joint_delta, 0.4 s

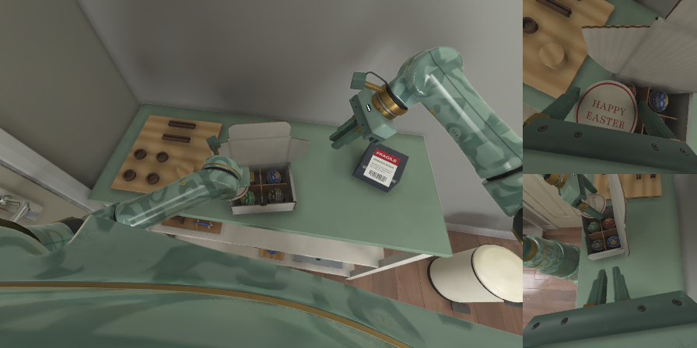R joints 55 25 -53 83 116 -107 -30, 469 -69 229, -16 50 -85, 95 32 1, 12. L joints 11 29 -47 119 35 -114 108, 371 184 99, 46 17 -87, 34 -94 0, 102. Torso joints 484. Base. Head 15 60. Camera 91 17 664, 48 13 -87, 26 -97 0

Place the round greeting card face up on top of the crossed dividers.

R499499500500499501499500 L567360463371468470516499 T501
